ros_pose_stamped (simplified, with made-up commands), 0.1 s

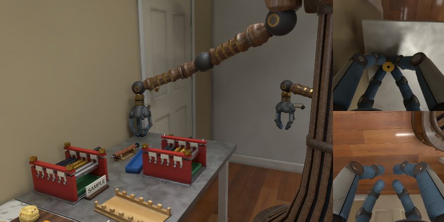R 421 -357 725, 0 -1 -100, 32 95 -1, 31, tips 0 -25 178, 26 0 179, 0 26 178, -26 0 179. L 777 578 780, 0 0 -100, -27 -96 0, 22, tips 0 21 179, 21 0 179, 0 -21 180, -21 0 179. Base. Camera -685 1362 1309, 81 -54 -23, -56 -83 -3
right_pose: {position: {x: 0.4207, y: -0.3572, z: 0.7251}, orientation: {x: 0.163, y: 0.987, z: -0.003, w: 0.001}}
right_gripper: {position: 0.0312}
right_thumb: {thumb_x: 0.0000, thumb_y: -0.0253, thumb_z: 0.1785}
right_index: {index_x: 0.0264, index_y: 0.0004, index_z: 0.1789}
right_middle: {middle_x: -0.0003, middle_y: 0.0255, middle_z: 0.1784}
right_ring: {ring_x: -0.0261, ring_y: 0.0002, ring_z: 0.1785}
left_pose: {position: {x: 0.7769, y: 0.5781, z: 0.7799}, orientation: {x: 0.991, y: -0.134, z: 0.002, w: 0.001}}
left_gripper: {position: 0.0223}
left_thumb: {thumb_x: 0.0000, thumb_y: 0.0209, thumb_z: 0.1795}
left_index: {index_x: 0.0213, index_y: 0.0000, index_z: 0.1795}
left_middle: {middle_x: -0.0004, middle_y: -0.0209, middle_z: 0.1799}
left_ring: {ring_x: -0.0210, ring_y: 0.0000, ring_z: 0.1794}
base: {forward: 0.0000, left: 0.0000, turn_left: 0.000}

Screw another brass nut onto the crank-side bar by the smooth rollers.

right_pose: {position: {x: 0.4207, y: -0.3573, z: 0.7251}, orientation: {x: 0.163, y: 0.987, z: -0.003, w: 0.001}}
right_thumb: {thumb_x: 0.0000, thumb_y: -0.0256, thumb_z: 0.1784}
right_index: {index_x: 0.0267, index_y: 0.0000, index_z: 0.1791}
right_middle: {middle_x: -0.0003, middle_y: 0.0254, middle_z: 0.1784}
right_ring: {ring_x: -0.0260, ring_y: -0.0003, ring_z: 0.1787}
left_pose: {position: {x: 0.7769, y: 0.5782, z: 0.7797}, orientation: {x: 0.991, y: -0.134, z: 0.002, w: 0.002}}
left_gripper: {position: 0.0053}
left_thumb: {thumb_x: 0.0000, thumb_y: 0.0119, thumb_z: 0.1735}
left_index: {index_x: 0.0073, index_y: 0.0000, index_z: 0.1715}
left_middle: {middle_x: -0.0004, middle_y: -0.0059, middle_z: 0.1709}
left_ring: {ring_x: -0.0070, ring_y: 0.0000, ring_z: 0.1714}
